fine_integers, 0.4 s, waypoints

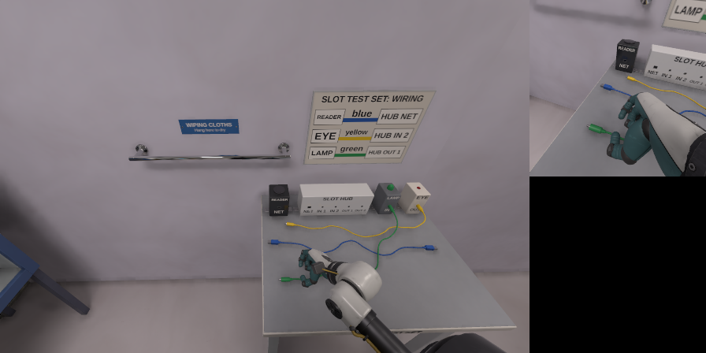R 353 -267 40, 18 47 -86, 93 -36 0, 15, tips 17 26 106, 17 68 107, 7 44 74, -10 40 66, -21 39 59. Base. Camera 73 -36 706, 73 -29 -62, -37 -93 0
35267,-26708,4020,-22862,-15759,-6195,1475,1701,2608,10642,1717,6772,10742,664,4394,7420,-999,4026,6600,-2134,3867,5943,0,0,0

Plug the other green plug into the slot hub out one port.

36408,-22696,1039,-22829,-15893,-6097,1480,1714,2542,10606,1703,6753,10732,664,4398,7433,-1006,4029,6559,-2107,3859,5935,1,13,1
